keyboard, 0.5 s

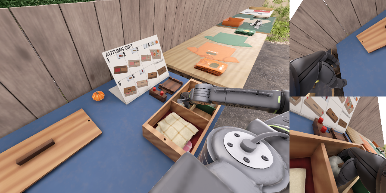R 211 473 438, 0 100 4, 3 -4 100, 75, tips 12 -5 104, 20 82 106, 5 82 105, -8 34 51, -18 33 46. L -499 313 -201, 0 100 0, 89 0 -45, 44, tips 13 -11 105, 17 -67 105, 3 -68 105, -11 -68 102, -24 -70 92. Base. Head -40 43. Camera 505, 0 68 73, 100 0 0

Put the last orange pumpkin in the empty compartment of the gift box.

R> r10 w1 x1 middle 0 0 1 ring 0 0 3 little 0 0 1
